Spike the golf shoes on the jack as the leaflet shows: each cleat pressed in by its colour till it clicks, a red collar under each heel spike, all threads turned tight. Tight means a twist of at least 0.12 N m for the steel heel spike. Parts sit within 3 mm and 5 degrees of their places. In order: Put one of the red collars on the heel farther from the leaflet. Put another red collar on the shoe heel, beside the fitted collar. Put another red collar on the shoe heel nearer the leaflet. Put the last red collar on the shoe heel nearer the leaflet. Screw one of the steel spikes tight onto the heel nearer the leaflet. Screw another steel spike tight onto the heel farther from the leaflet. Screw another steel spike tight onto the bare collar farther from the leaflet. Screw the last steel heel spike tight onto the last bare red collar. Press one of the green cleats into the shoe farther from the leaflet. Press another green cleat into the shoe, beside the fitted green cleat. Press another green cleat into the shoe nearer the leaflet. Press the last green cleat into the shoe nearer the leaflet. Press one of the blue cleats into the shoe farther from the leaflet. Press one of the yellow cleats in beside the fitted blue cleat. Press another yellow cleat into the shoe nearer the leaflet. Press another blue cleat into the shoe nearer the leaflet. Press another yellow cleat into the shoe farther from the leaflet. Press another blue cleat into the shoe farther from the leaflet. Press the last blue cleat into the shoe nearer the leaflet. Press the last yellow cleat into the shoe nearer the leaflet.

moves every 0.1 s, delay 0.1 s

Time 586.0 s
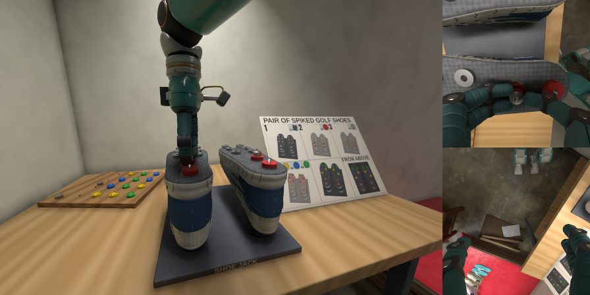C511 R579475257499600500430500572126t500425646i512574647m488574647e607450196 L482517325500600500516500401012t500518630i512489631m488489631e528455266 E546511

L500500500500507500500t500496498i500502499m500503498
L500500499500515500500t500488494i500507496m500508495e500496499
L500500499500526500500t500485492i500509494m500511494
L500500500500540500500i500510493
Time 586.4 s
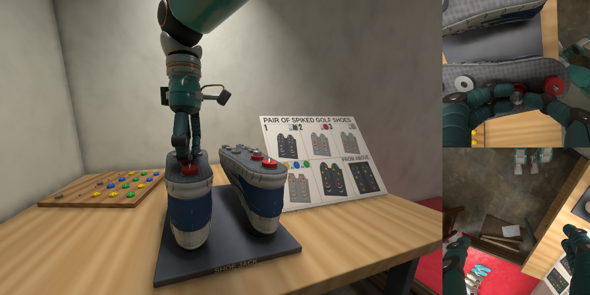C511 R580475257499600500430500572126t500425646i512574647m488574647e607450196 L482517325500600500498500400010t500516629i512490631m488490631e528453266 E546511

L500500500500551500500i500512492m500512493e498493500
L500501500500556500500t500486492m500513493
L499501500500557500500t500485490i500514491m500514492e497491502
L499500500500557500500t500483489i500515490m500515491
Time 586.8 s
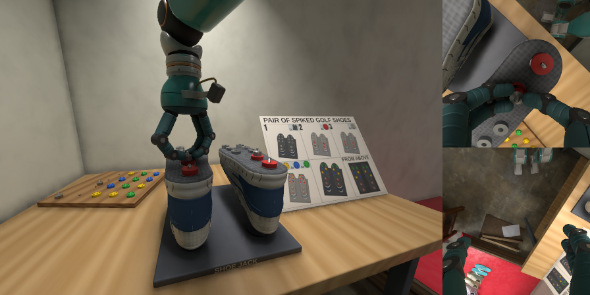C511 R579475257499600500430500572126t500425646i512574647m488574647e607450196 L482517325500600500429500429009t500516629i512489631m488489631e528451265 E546511

L499500501500557500500
L499500501499557500500e499492501
L499500501500558500500
L499500501500558500500e497490501
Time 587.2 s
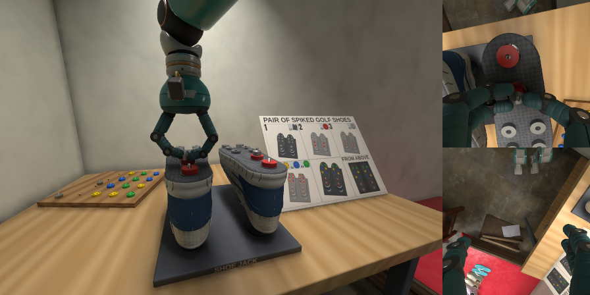C511 R579475257499600500430500572126t500425646i512574647m488574647e607450196 L482517325500600500400500508009t500516629i512489631m488489631e527448266 E546511

L499500501500557500500
L499500501500557500500e498491500
L499500502500558500500
L499500502500558500500e498490500
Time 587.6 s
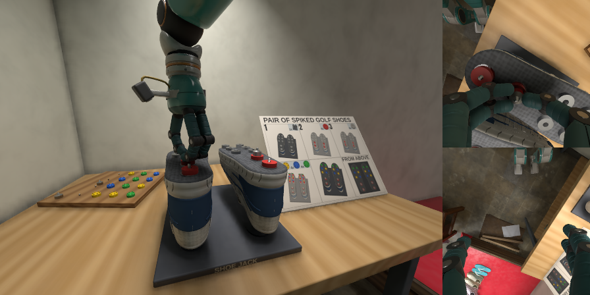C511 R580475257499600500430500572126t500425646i512574647m488574647e607450196 L482517325500600499451501587009t500516629i512489632m488489631e525443266 E546511

L500500502501557500500i500516488
L500500502500557500500e497490500
L499500502500558500500
L499500502501558500500e495487501
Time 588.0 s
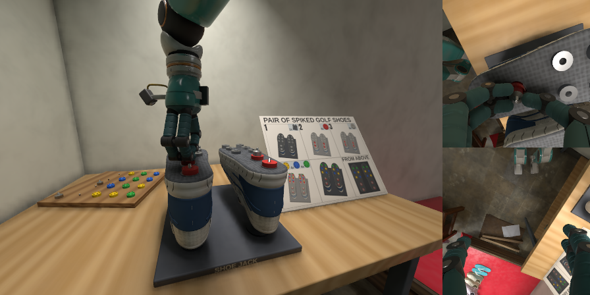C511 R580475257499600500430500572126t500425646i512574647m488574647e607450196 L483517325500600499534501594009t500515629i512487632m488490631e524439266 E546511

L499500502501554500500
L499500502500534500500t500485491i500519488
Li500520487m500511493
hold
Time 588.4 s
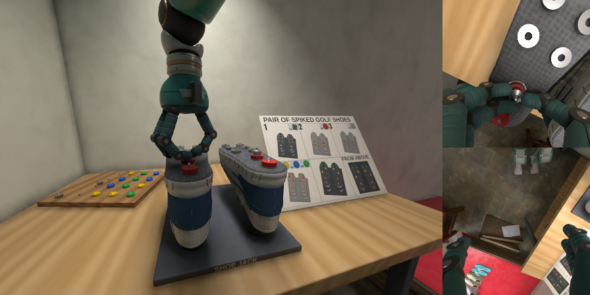C511 R579475257499600500430500572126t500425646i512574647m488574647e607450197 L483517325500600499576500565007t500515629i512487632m488494630e523436266 E546511

hold
L498500503501512500500
L498500503500525500500
L498500503500538500500
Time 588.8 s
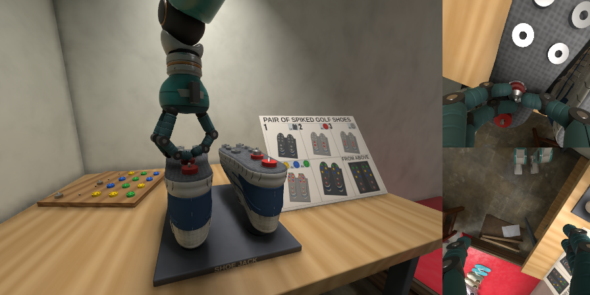C511 R580475257499600500430500572126t500425646i512574647m488574647e607450197 L483517324500600500586500550007t500515629i512487632m488495630e523435266 E546511

L498500503500544500500i500520486m500507495e495489503
L498501504500530500500i500521485m500504497
L499501504500512500500m500501499
hold
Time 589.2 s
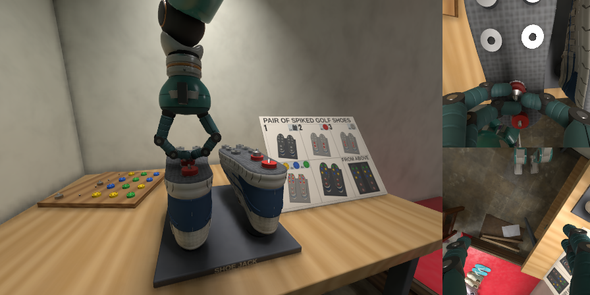C511 R579475257499600500430500572126t500425646i512574647m488574647e607450196 L482517324500600500599500510004t500515629i512487632m488500627e521433266 E546511

hold
Lt500489493i500517489
Lt500496498i500506497
Lt500501500i500499500m500499500
Lt500502500i500498500m500497500
Lt500504500i500496500m500496500
L499500504t500505500i500495500m500494501
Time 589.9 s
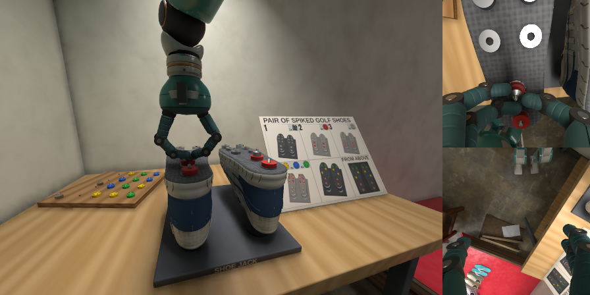C511 R579475257499600500430500572126t500425646i512574647m488574647e607450196 L482517324499600500600501509006t500516629i512486632m488500627e521433266 E546511

Lt500508502i500494500m500483503
Lt500504501i500497499m500479504
Lt500500501m500475505
Lt500498500m500478505
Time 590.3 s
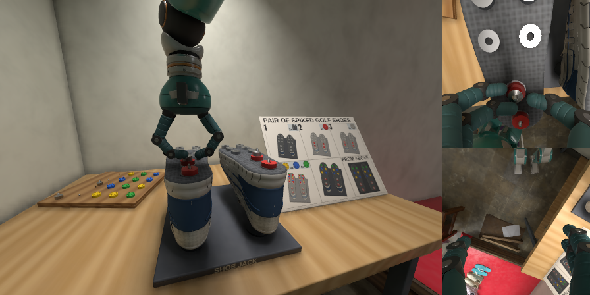C511 R579475257499600500430500572126t500425646i512574647m488574647e607450196 L483517324499600500600501509020t500523630i512480632m488491626e521433266 E546511

Lm500495502
Lm500504501
L500499499m500507500
L500497500
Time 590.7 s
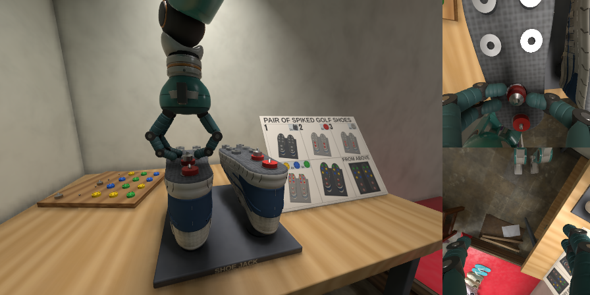C511 R579475257499600500430500572126t500425646i512574647m488574647e607450196 L482517325499600500600501509025t500521630i512480631m488477631e521432266 E546511

L500494500500498500500
L500488500500488500500
L498482500500477500500
L489479503500466500500
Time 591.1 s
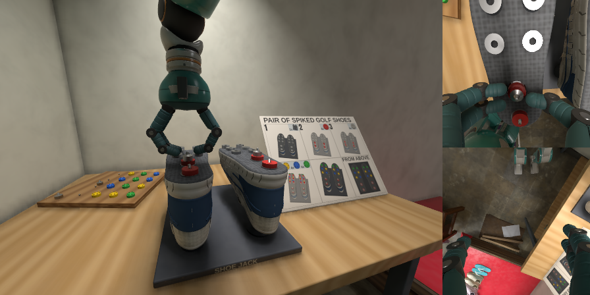C511 R579475257499600500430500572126t500425646i512574647m488574647e607450196 L482514325500600500599500517023t500521630i512480631m488480631e521432265 E546511

L477480508500458500500
L461487513500455500500e492491535
L448495517500454500500e488492551
L443503518500454500500e484497560
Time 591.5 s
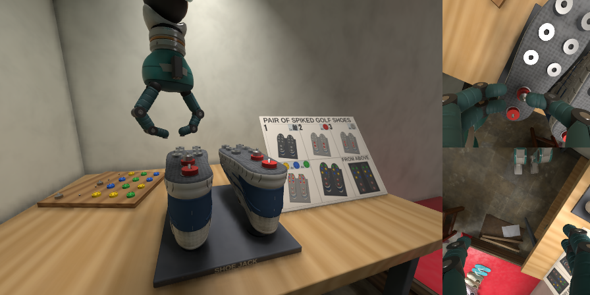C511 R579475257499600500430500572126t500425646i512574647m488574647e607450196 L472506328500600500573500569023t500521630i512480631m488480631e519429273 E546511

L443509519500455501500e480504563
L445515518500455501500
L447520517501455501500
L448526517501455501500
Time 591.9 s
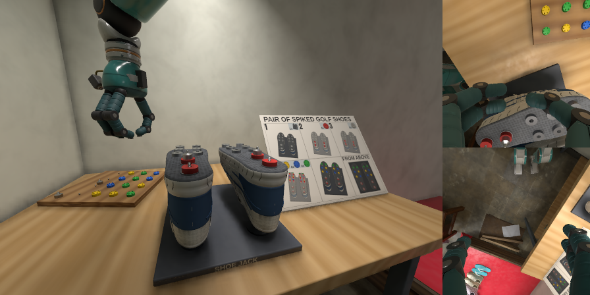C511 R579474257499600500430500572126t500425646i512574647m488574647e607450196 L447509336500600499511501599023t500521630i512480631m488480631e510429301 E546511

L449528517500455500500
L449528516500455500500
L449528516501455501500e457525542
L449528516501455501500e454525536
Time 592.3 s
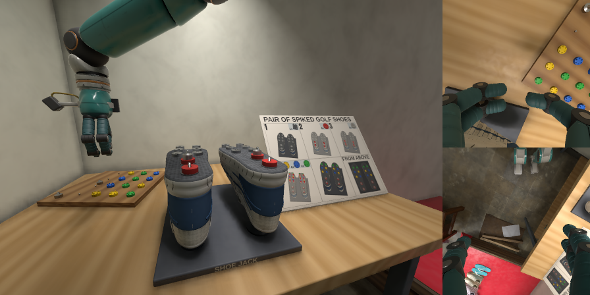C511 R580475257499600500430500572126t500425646i512574647m488574647e607450196 L425521343501600499445501584023t500521630i512480631m488480631e494441325 E546511

L449528516500455500500e452528532
L449528516500454500500e452527526
L449529516500454501500e451527521
L450528516501455501500
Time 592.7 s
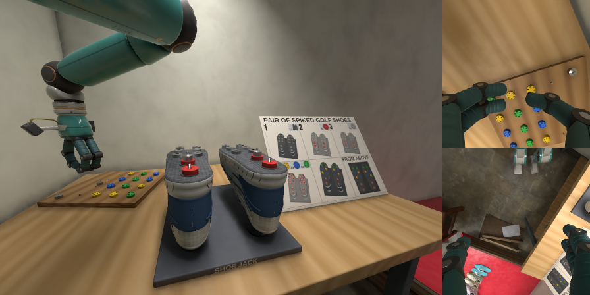C511 R580475257499600500430500572126t500425646i512574647m488574647e607450196 L402534350501600499404501529023t500521630i512480631m488480631e473453340 E546511

L451528516501455501500
L458523514500454501500
L466519511500455501500
L476514508501462500500
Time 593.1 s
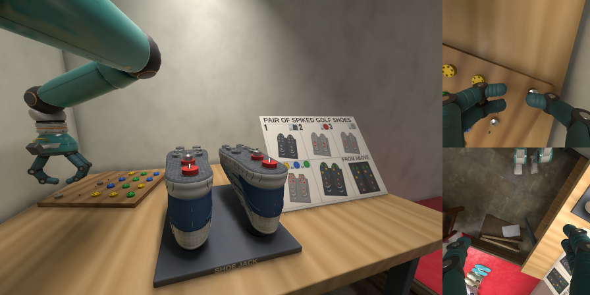C511 R579475257499600500430500572126t500425646i512574647m488574647e607450196 L381545357500600499408500461023t500521630i512480631m488480631e451464345 E546511

L484509505501471500500
L492504502500484501500
L498501501500494501500
hold
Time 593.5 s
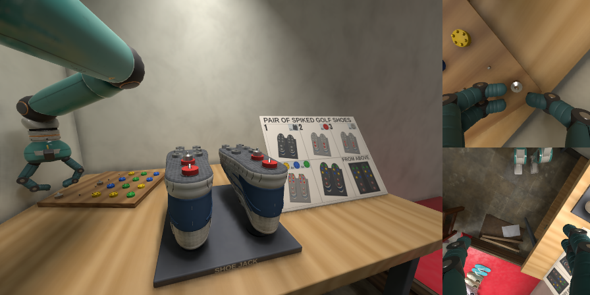C511 R579475257499600500430500572126t500425646i512574647m488574647e607450196 L373550359500600500433500426023t500521630i512480631m488480631e443469345 E546511

hold
L500509499
L500517499
L500517500
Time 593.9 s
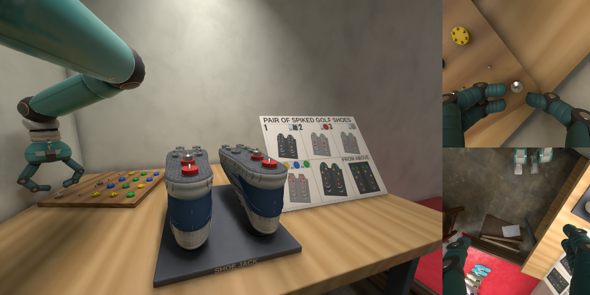C511 R579475257499600500430500572126t500425646i512574647m488574647e607450196 L373551360500600500434500425023t500521630i512480631m488480631e443470345 E546511

L500512500
L500509500
L500506500
L500503500
